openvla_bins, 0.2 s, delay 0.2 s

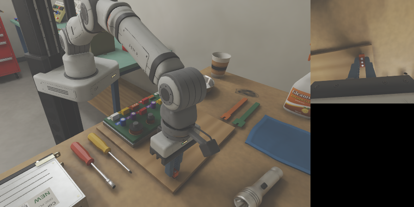R 42 159 490, -3 83 55, -75 35 -56, 13. Camera 443, 2 -83 -55

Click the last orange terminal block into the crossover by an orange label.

125 102 133 128 108 114 0
